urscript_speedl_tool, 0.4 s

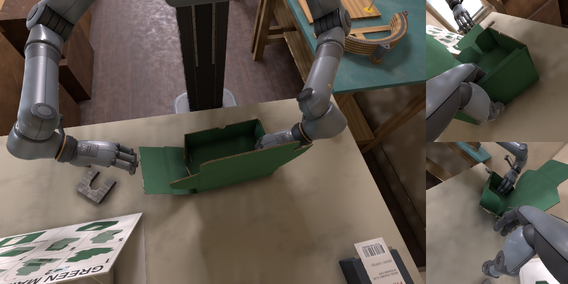R -263 644 269, 16 99 0, 99 -16 2, 62, tips 17 7 123, 27 86 124, 6 87 124, -16 86 121. L 171 699 324, -7 100 -1, 98 7 18, 3, tips 16 -39 122, 25 -59 123, 6 -58 124, -14 -57 120. Base. Camera 1520, 1 89 46, 100 -1 0

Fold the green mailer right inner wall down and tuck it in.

speedl(in_tool([0.067, 0.035, 0.028, 0.07, -0.02, 0.15]), a=5) # right
rq_move(89) # right
set_thumb([0.000, 0.000, 0.000]) # right
set_index([0.000, 0.000, 0.000]) # right
set_middle([0.000, 0.000, 0.000]) # right
set_ring([0.000, 0.000, 0.000]) # right
speedl(in_tool([0.000, 0.000, 0.000, 0.00, 0.00, 0.00]), a=5) # left
rq_move(254) # left
set_thumb([0.000, 0.000, 0.000]) # left
set_index([0.000, 0.000, 0.000]) # left
set_middle([0.000, 0.000, 0.000]) # left
set_ring([0.000, 0.000, 0.000]) # left
set_base([0.000, 0.000, -0.002])
